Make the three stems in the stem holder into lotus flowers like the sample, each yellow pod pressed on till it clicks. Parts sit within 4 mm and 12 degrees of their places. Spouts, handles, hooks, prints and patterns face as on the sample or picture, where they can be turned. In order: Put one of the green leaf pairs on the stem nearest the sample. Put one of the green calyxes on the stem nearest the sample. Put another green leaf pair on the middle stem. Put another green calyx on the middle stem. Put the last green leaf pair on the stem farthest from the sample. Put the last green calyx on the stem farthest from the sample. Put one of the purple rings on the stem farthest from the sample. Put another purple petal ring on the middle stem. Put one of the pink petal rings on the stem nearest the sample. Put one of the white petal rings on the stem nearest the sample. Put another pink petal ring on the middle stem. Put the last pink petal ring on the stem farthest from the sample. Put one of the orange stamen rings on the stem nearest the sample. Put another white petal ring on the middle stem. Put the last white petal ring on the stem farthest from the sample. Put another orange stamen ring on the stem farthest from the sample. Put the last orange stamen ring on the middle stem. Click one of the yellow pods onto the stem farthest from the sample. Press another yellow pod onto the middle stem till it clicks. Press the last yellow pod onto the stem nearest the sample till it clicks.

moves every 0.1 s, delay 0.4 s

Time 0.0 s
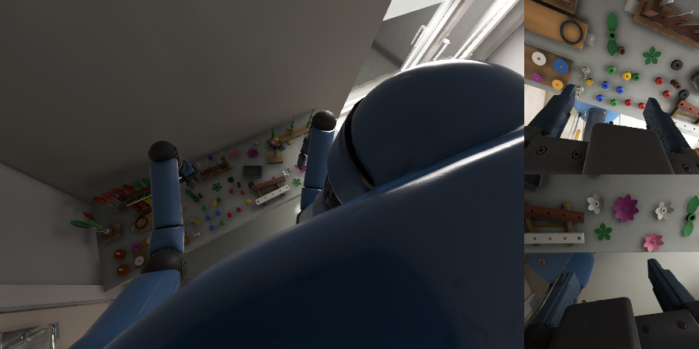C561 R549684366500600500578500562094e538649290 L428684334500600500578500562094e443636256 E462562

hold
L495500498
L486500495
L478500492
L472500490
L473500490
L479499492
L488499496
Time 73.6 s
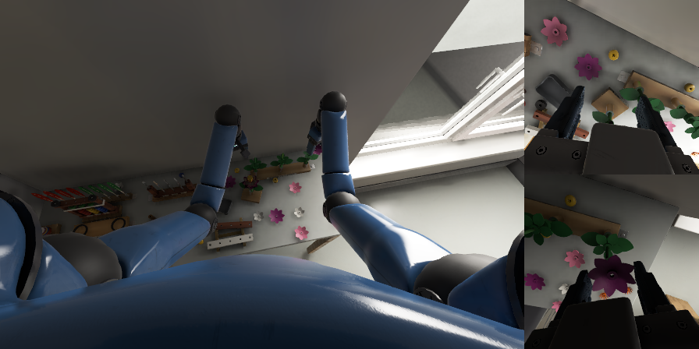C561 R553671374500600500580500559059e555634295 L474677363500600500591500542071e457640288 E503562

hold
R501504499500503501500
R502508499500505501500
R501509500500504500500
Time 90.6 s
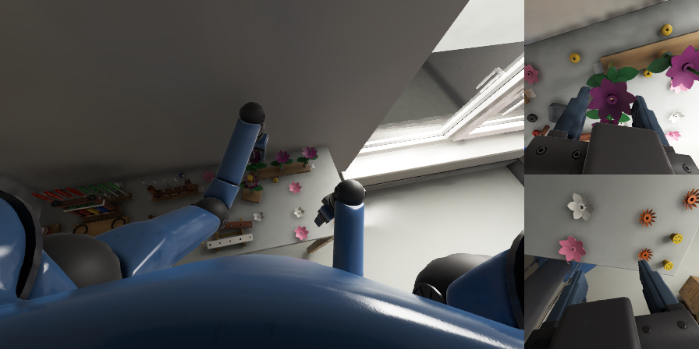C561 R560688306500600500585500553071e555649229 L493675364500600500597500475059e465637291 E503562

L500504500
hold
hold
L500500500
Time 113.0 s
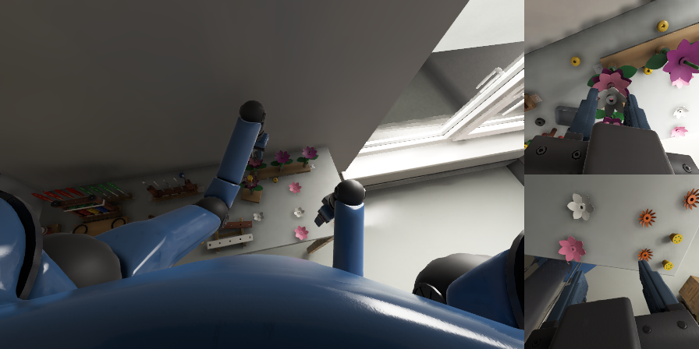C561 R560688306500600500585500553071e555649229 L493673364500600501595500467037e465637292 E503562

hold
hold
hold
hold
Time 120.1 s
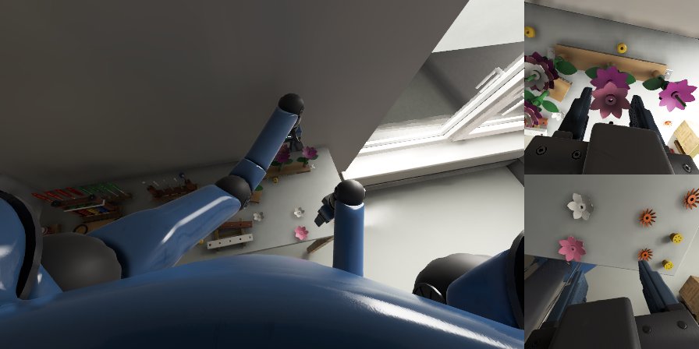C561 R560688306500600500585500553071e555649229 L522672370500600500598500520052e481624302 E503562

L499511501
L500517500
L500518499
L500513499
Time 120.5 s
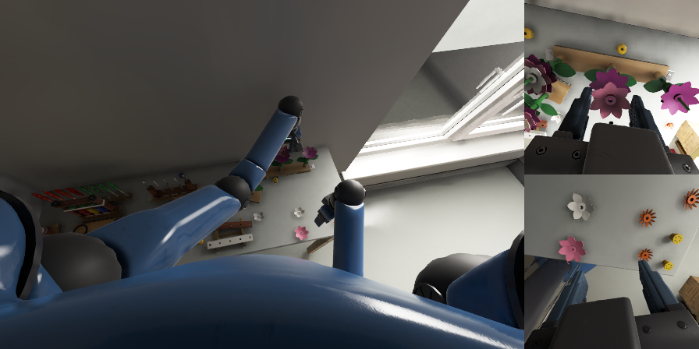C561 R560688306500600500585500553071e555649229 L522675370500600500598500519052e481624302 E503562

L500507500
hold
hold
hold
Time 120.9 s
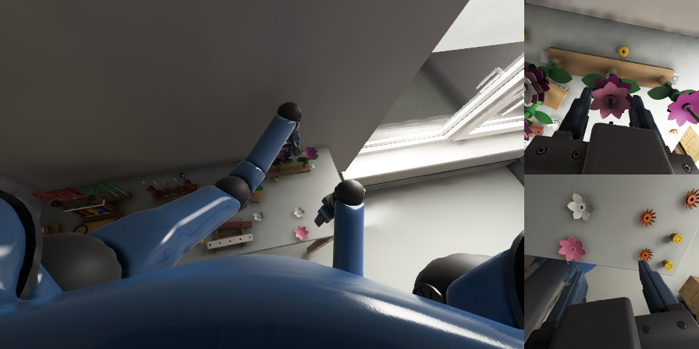C561 R560688306500600500585500553071e555649229 L522681370500600500598500519052e481625302 E503562

L499500500500501500500
hold
hold
hold
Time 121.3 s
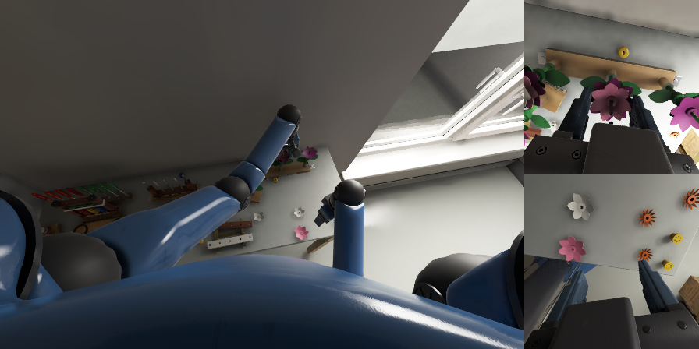C561 R560688306500600500585500553071e555649229 L522683370500600500598500519052e481625302 E503562

R500500500500500500493 L500499500500500500511
hold
hold
hold
hold
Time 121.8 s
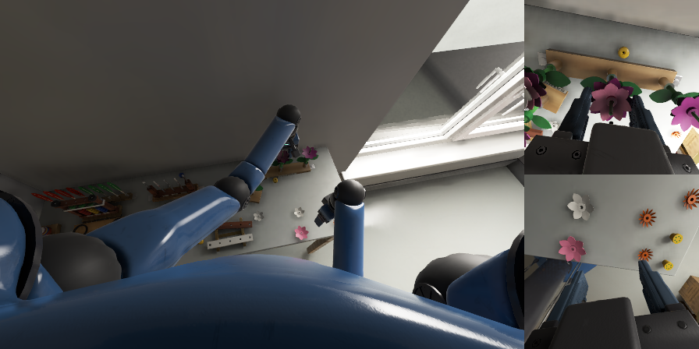C561 R560688306500600500585500553071e555649229 L521683370500600500598500518052e481625302 E503562

hold
R496503498 L499494499
R490509495 L497484500500499500500
R482516492 L489476497500498500500
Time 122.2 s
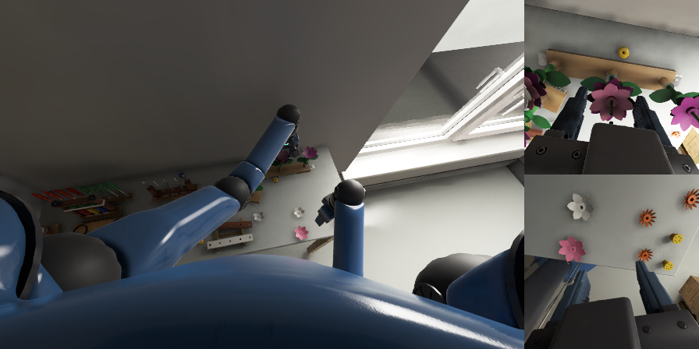C561 R560688306500600500585500553064e555649229 L521683371500600500598500518063e481625302 E503562

R474524489 L476471491500497500500
R471527487 L465475485501496500500
R471526487 L457484481501495499500
R475522490 L454493478503495498500
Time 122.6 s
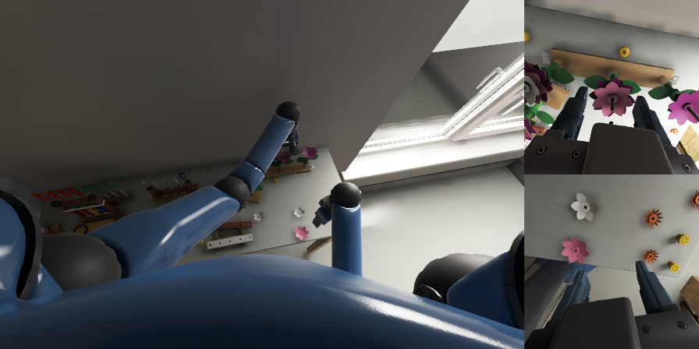C562 R556692304500600500585500553064e556648225 L519676370500600500598500520063e479626301 E503562

R482516492 L454498478506496498500
R490509495 L454502477507496498500
R496504498 L454504476506495498500
L454506476504495499500
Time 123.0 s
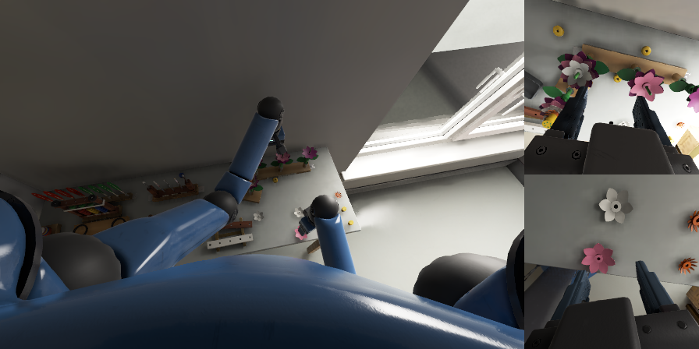C561 R545702299500600500585500553064e560647221 L504669363502600503597498526063e472633295 E503562

L455508475502496501500
L455509475500496501500
L455510475499495501500
L456511474498495502500
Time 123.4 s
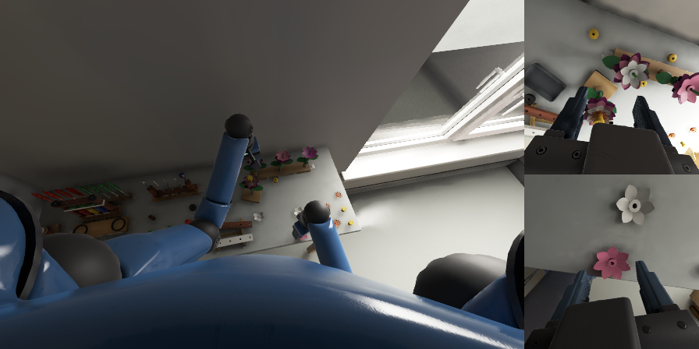C561 R541706297500600500585500553064e562647220 L484670353505599513594492532063e459644279 E503562

L456511473497496502500
L456511473497496502500
L456512473496495502500
L457513473495495502500
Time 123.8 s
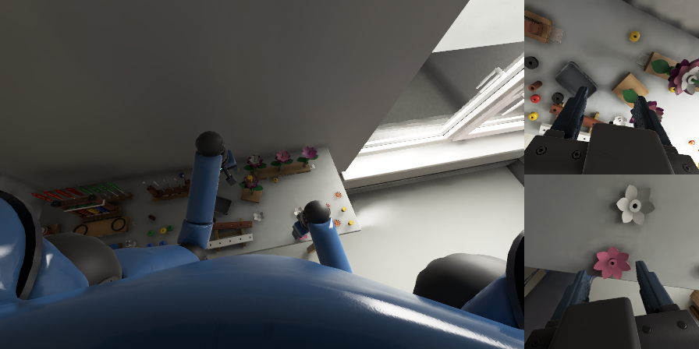C561 R541706297500600500585500553064e563647220 L462674340502599513592493539063e450649260 E503562

L458514472495496501500
L458514472495496500500
L458514472495495500500
L458515472496495500500
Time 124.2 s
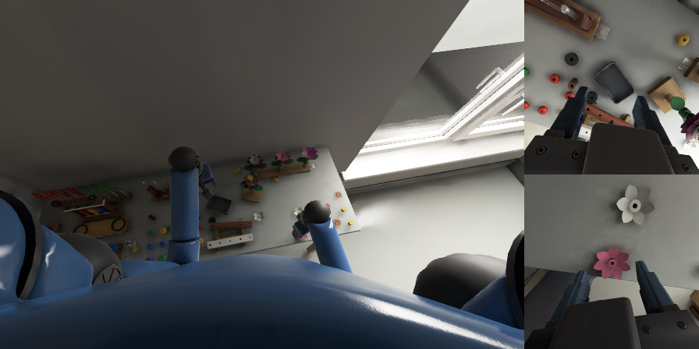C561 R541706298500600500585500553064e562647220 L445679329500600508589496545063e448650251 E503562

L458515472498496501500
L458516472500496501500
L459516472500495501500
L459517472499495501500
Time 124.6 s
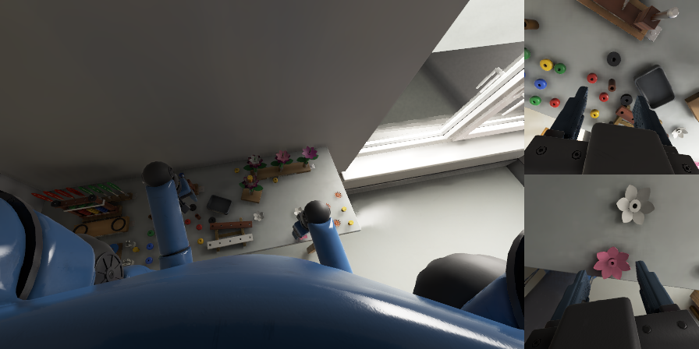C561 R541706298500600500585500553064e562647220 L424686314501600501586499552063e450650242 E503562

L459517472500496501500
L460517472500496501500
L460517471499495501500
L461517471499495501500
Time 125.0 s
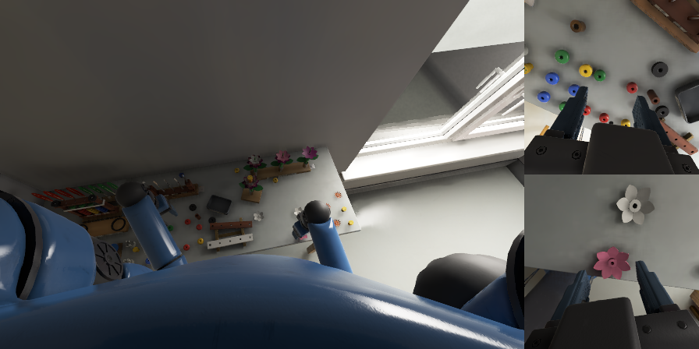C561 R541706298500600500585500553064e562647220 L408692303500600500582499557063e454650240 E503562

L463517472500496501500
L469515476500497501500
L476511481499497500500
L485507488
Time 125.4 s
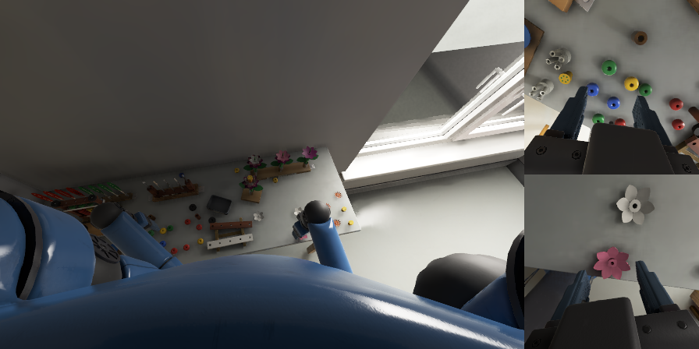C561 R541706298500600500585500553064e562647220 L388701288500600500577500563063e454650243 E503562

hold
L499500500500500501500
hold
hold
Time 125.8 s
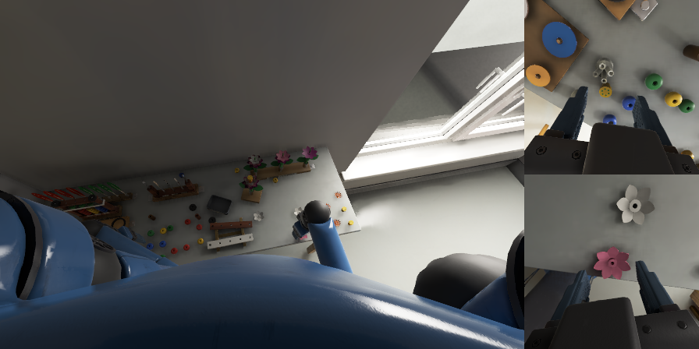C561 R541706298500600500585500553064e563647220 L379706280501600500575499566063e451650246 E503562

R500511500
R499522500500501499500
R499519500
R500511500500500500500
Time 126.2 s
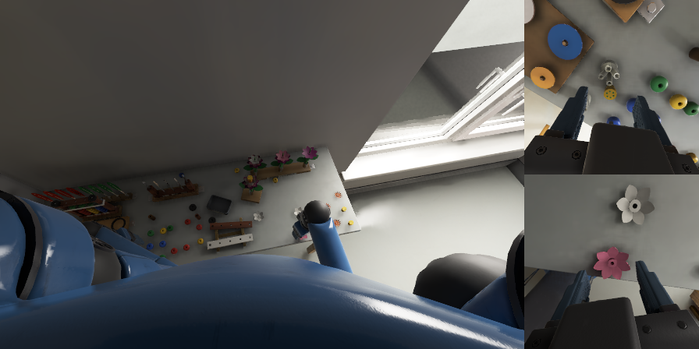C561 R541706298500600500585500553064e562647220 L378706279500600500575500566063e451650246 E503562

R501505500
hold
R500500500
hold
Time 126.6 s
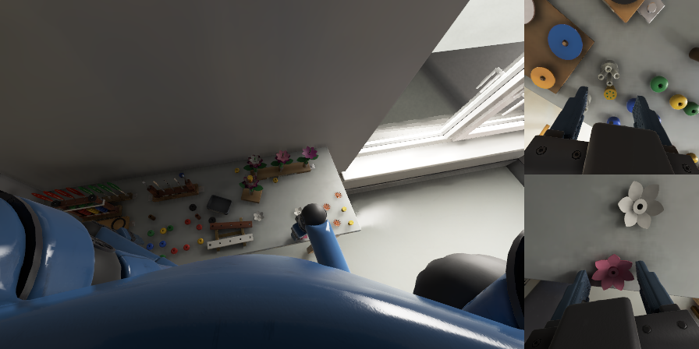C561 R541713297501600500585500552064e563647221 L378706279500600500575500566063e451650246 E503562

R500500500500500500488
hold
hold
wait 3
R500498500
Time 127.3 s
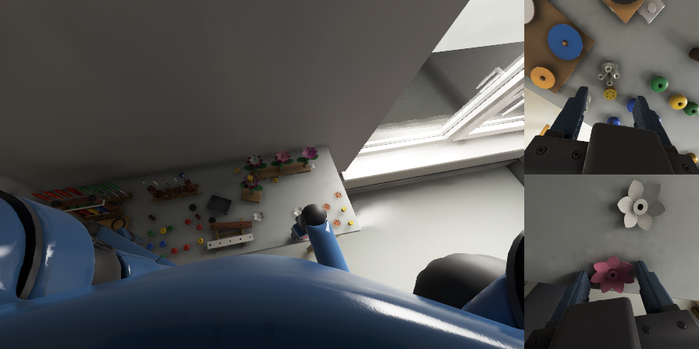C561 R541714298500600500585500552064e562647221 L378706279500600500575500566063e451650246 E503562

R500488501
R500476504500499500500
R501465514
R503459524500499500500
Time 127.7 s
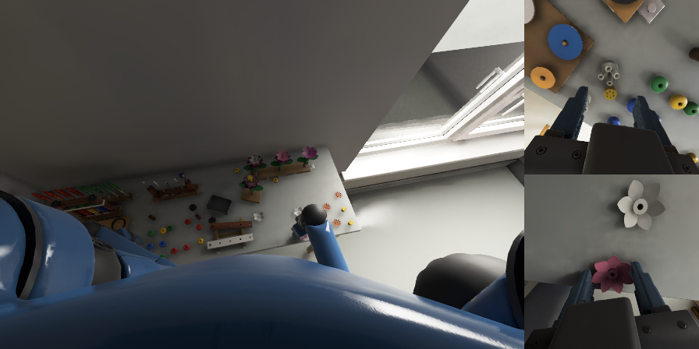C561 R541714298500600500585500552052e562647221 L378706279500600500575500566063e451650246 E503562

R505461534499498500500
R506466541 L500500500
R506471546500499500500
R507474549501498500500
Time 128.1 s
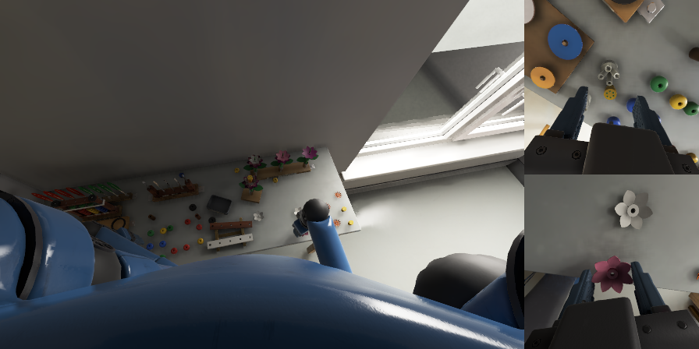C561 R541702302500600500585500553052e560648226 L378706280500600500575500566063e451650247 E503562

R507477550502498500500
R507480551504499500500
R507482552504499500500
R507484552502498500500
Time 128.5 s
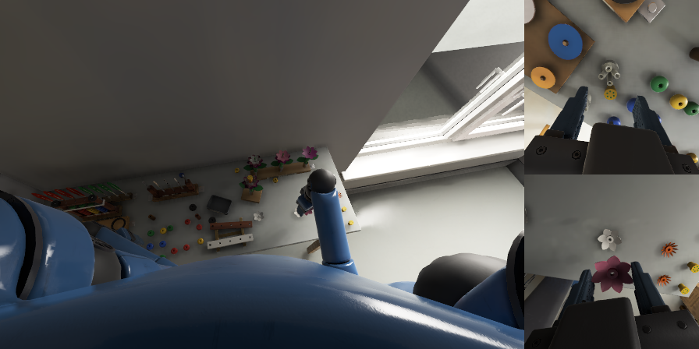C562 R544687321500600500583500555052e556650247 L378706279500600500575500566063e451650246 E503562

R508486552500498499500
R508487552498498499500
R507488550497499500500
R506490546498499500500
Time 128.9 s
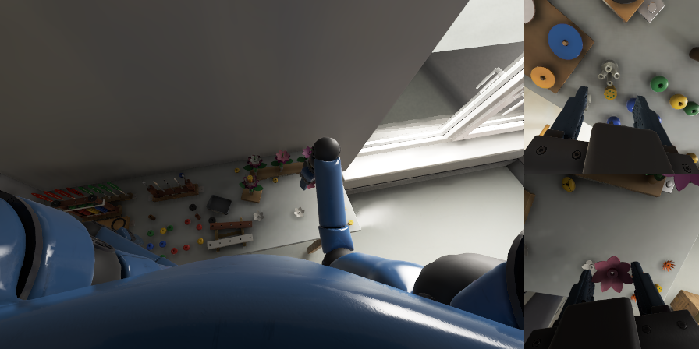C561 R546679341499600504582498557052e554648264 L378706279500600500575500566063e451650246 E503562

R505493535499499500500
R503495523
R502498511
R501499503
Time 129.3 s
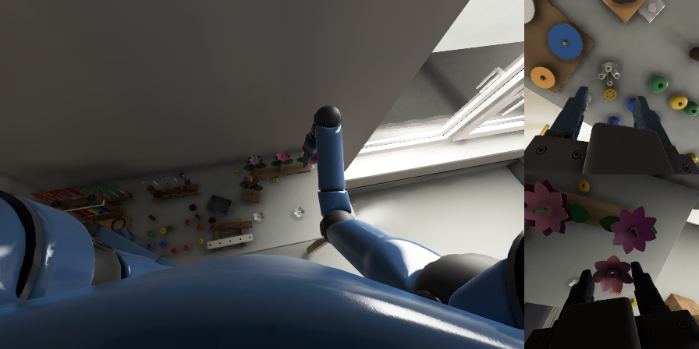C562 R549674364500600501581500559052e554639287 L378706279500600500575500566063e451650246 E503562

hold
hold
hold
R499505499500497500500
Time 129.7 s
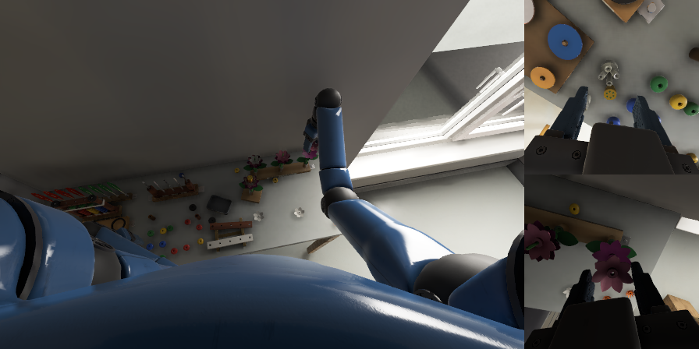C562 R551672375500600499580501560052e554632298 L378706279500600500575500566063e451650246 E503562

R499509499500494500500
R500509500
R500509501
R500514500
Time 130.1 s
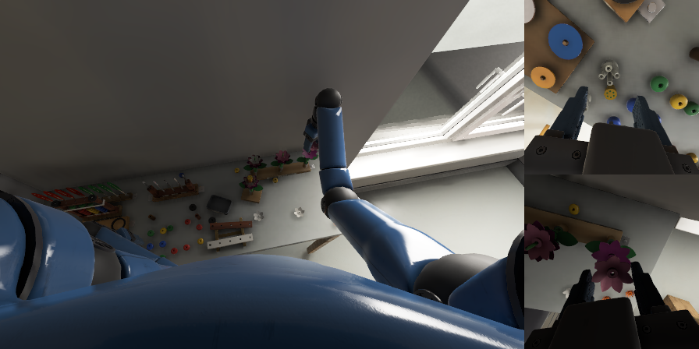C561 R551671376500600500580500560052e554632298 L378706279500600500575500566063e451650246 E503562

R500518499
R500516499
R500510500
R500504500
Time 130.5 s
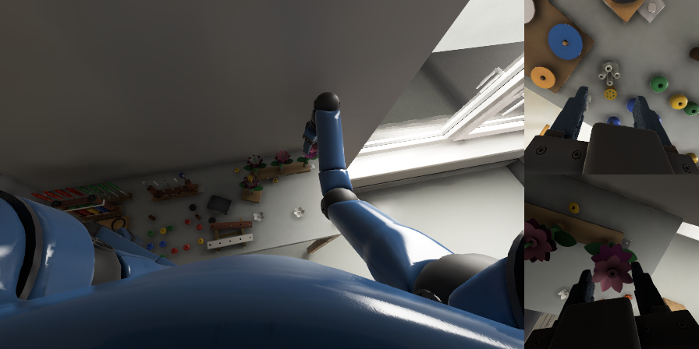C561 R550676376500600500577500564052e554633297 L378706279500600500575500566063e451650246 E503562

hold
hold
R500500500501499500511
hold
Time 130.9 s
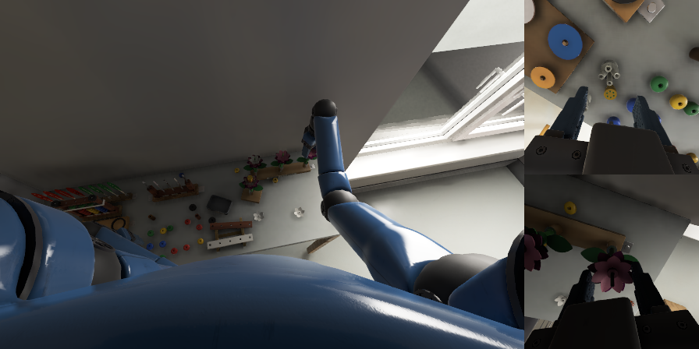C561 R550682376500600500577500564052e554633297 L378706279500600500575500566063e451650246 E503562

R500499500500500500500
R500499500
hold
hold
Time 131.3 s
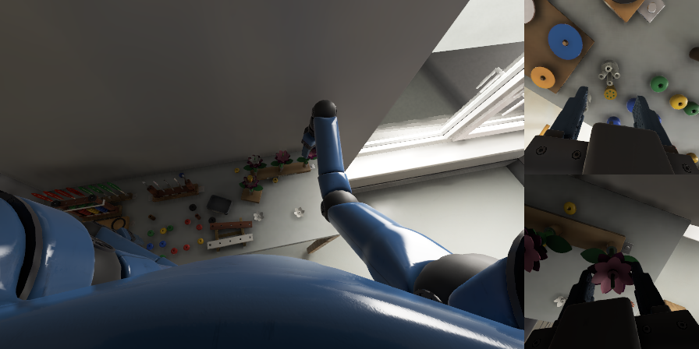C561 R550683376500600500576500564052e554634296 L378706279500600500575500566063e451650246 E503562

R500498499
R502490496
R504483490
R511490474500501500500
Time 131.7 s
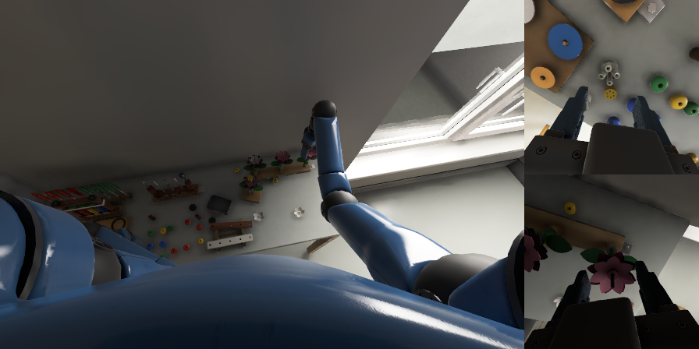C561 R550682376500600500577500564063e554633296 L378706279500600500575500566063e451650246 E503562

R517502458
R520511451500501500500
R520516451500502500500
R520520452
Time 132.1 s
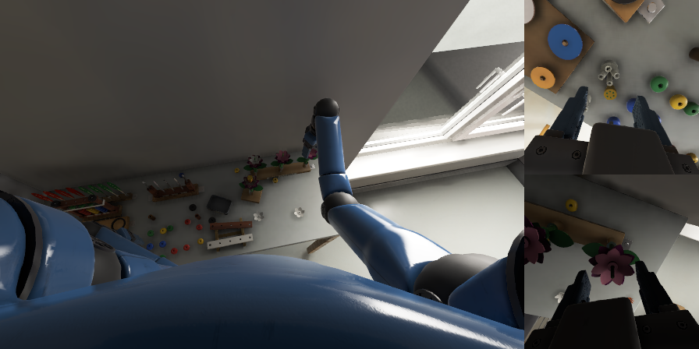C562 R552678372500600501577500564063e555636291 L378706279500600500575500566063e451650246 E503562

R519522454499501499500
R519523454499501499500
R519524455500501500500
R518524455500502500500
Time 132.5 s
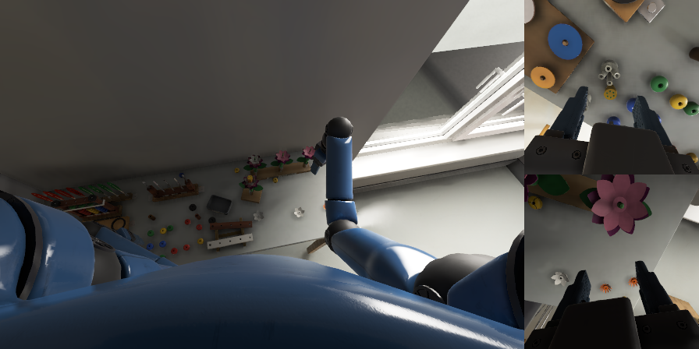C561 R560682354500600501578500562063e557644276 L378706279500600500575500566063e451650246 E503562

R518524455
R518524457499501500500
R516523460
R512518470500501499500
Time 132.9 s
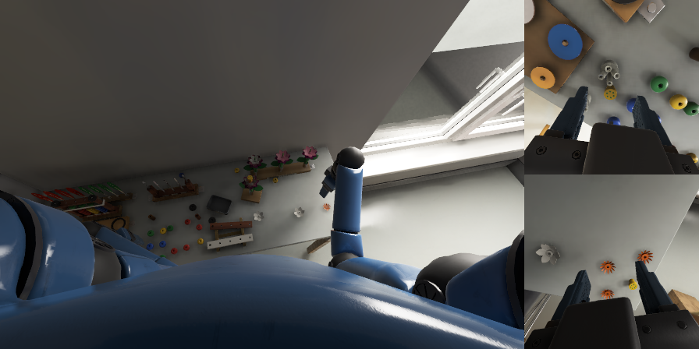C562 R570694331500600501579500561063e557650250 L378706279500600500575500566063e451650246 E503562

R508512480
R504506490
hold
hold
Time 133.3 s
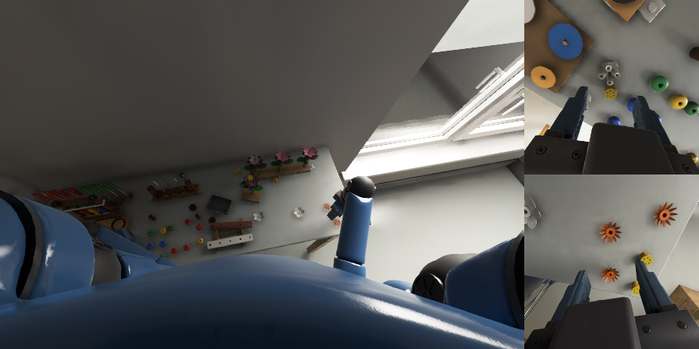C561 R577703314500600500580500560063e554650238 L378706279500600500575500566063e451650246 E503562

hold
hold
R500511500500500501478
R500521500
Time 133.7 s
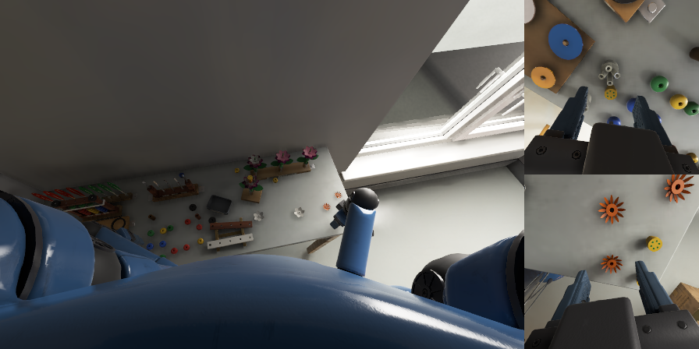C561 R579706309501600500581499559063e552650233 L378706279500600500575500566063e451650246 E503562

R500518500
R500511500500501500500
R500505500
hold
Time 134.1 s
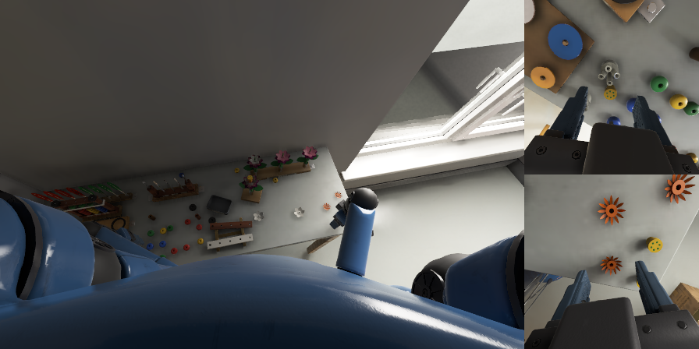C561 R579708309500600500581500559063e553650233 L378706279500600500575500566063e451650246 E503562

hold
hold
hold
R500500500500500500490
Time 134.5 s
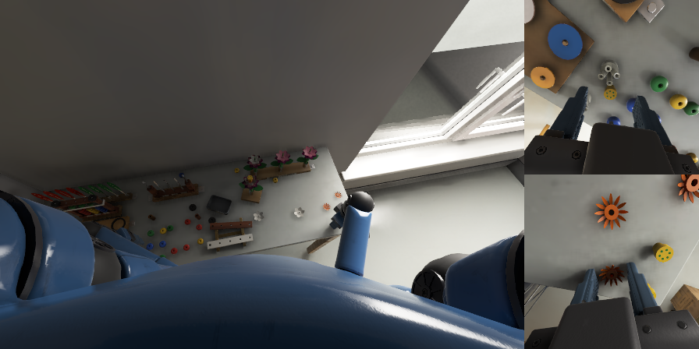C561 R579714309500600500581500559041e552650233 L378706279500600500575500566063e451650246 E503562

hold
hold
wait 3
R500494500
R499483501
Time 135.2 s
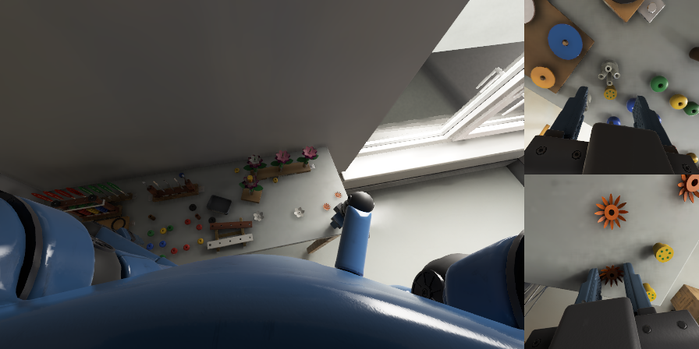C561 R579714309500600500581500559033e553650234 L378706279500600500575500566063e451650246 E503562

R493472505
R483463511500502500500
R473462518
R467467523500502500500
R463472525500503500500
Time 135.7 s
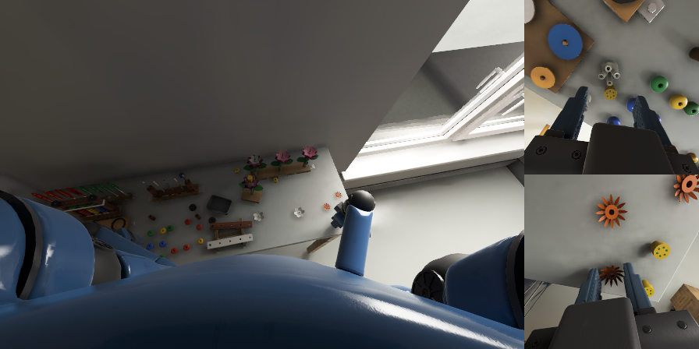C561 R579711309500600500581500559033e552650233 L378706279500600500575500566063e451650246 E503562

R460476527
R459479528500502501500
R458481529500503501500
R457483530501503501500
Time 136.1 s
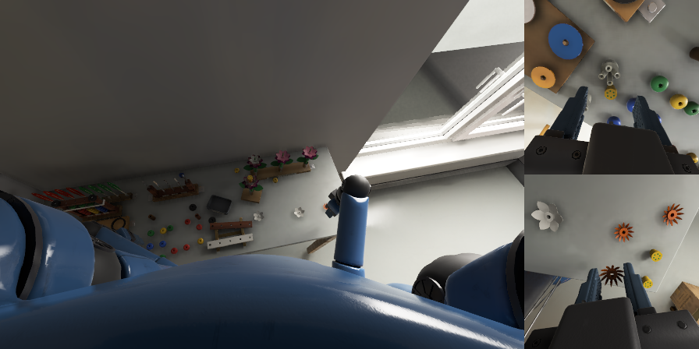C561 R566693317501600501583499556033e556650241 L378706279500600500575500566063e451650246 E503562

R456485530503502502500
R456486530503502502500
R456487529502502501500
R456488529500502501500
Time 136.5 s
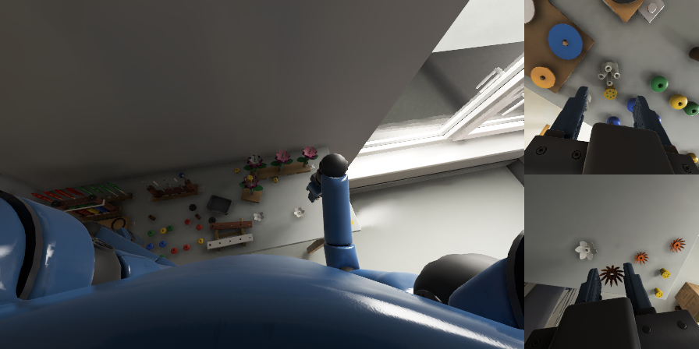C561 R550685328500600500585499553033e555650251 L378706279500600500575500566063e451650246 E503562

R456489529499502501500
R456490529498502500500
R456491529498502499500
R458491528498503500500
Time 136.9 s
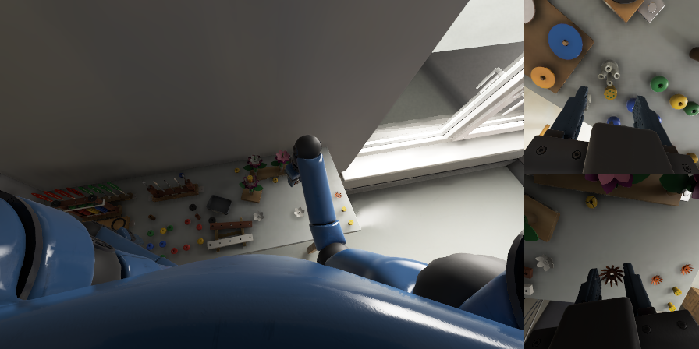C561 R527678342499600504587499550033e548646270 L378706279500600500575500566063e451650246 E503562

R460492527
R466494523500502500500
R475496516
R486497509
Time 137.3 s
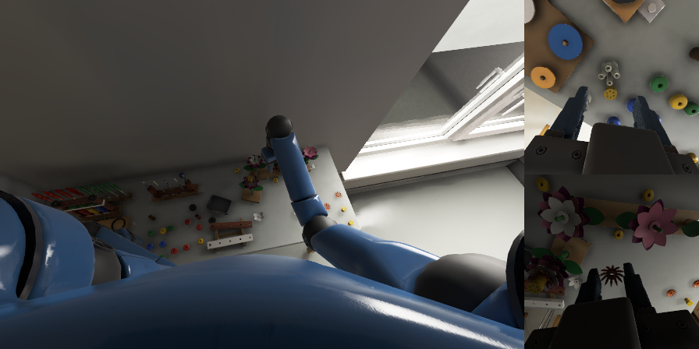C561 R510674353500600501588500547033e539640283 L378706279500600500575500566063e451650246 E503562

R495499503501500501500
hold
hold
hold
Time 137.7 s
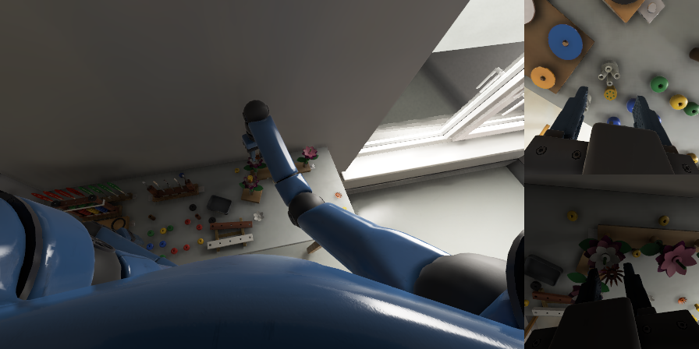C562 R494672364501600499590500544033e529629295 L378706279500600500575500566063e451650246 E503562

hold
R500503500
R499507500
R499508500
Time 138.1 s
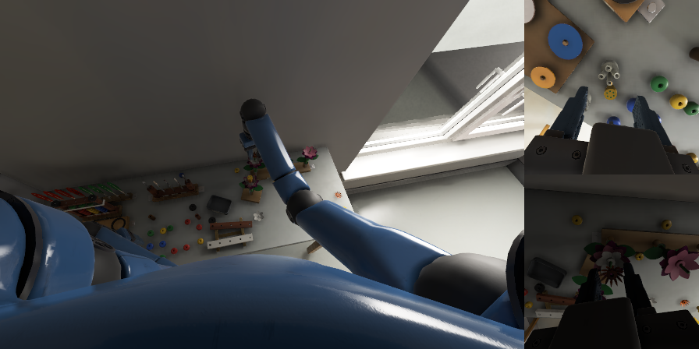C561 R493672364500600500590500544033e529630295 L378706279500600500575500566063e451650246 E503562

R500508500
R500511500
R500513500
R500508500
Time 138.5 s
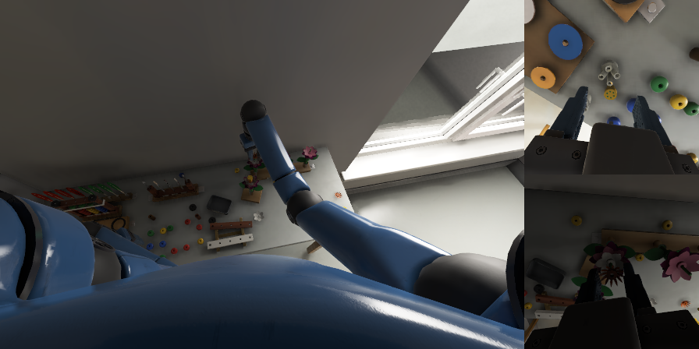C561 R493673364500600500590500544033e530630294 L378706279500600500575500566063e451650246 E503562

hold
hold
hold
R500500499500500500516
